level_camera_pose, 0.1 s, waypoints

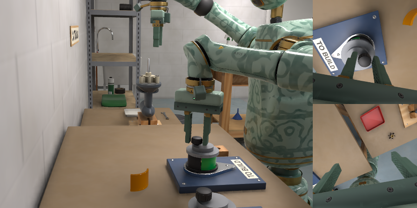R 7 66 1333, 0 100 0, 11 0 99, 110. L 107 272 806, 0 100 0, -94 0 34, 33. Base. Camera 375, 1 22 97, 100 -2 0
R502516583500600500511500599110 L527568452500600500406500534033 B500500500

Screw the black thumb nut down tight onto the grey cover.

L527568452499600500401499517016 B500499500
